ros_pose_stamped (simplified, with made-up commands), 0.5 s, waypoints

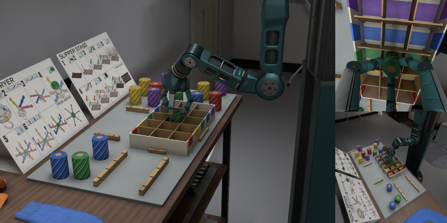R 376 -97 91, 6 -6 -100, -72 68 -8, 41, tips 0 -30 151, 24 14 152, -25 14 152. Base. Camera 341 1418 729, 4 -92 -39, -100 -3 -2
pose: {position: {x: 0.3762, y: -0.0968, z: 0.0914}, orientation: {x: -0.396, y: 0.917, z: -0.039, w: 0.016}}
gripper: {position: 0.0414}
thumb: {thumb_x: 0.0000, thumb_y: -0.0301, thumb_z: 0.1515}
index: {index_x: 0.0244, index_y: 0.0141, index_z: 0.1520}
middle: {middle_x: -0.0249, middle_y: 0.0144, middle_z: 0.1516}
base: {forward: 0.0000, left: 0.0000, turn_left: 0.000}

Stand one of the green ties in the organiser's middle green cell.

pose: {position: {x: 0.3753, y: -0.0967, z: 0.0839}, orientation: {x: -0.396, y: 0.917, z: -0.040, w: 0.017}}
gripper: {position: 0.0454}
thumb: {thumb_x: 0.0000, thumb_y: -0.0326, thumb_z: 0.1520}
index: {index_x: 0.0262, index_y: 0.0156, index_z: 0.1524}
middle: {middle_x: -0.0269, middle_y: 0.0159, middle_z: 0.1521}
base: {forward: -0.0001, left: 0.0000, turn_left: 0.000}
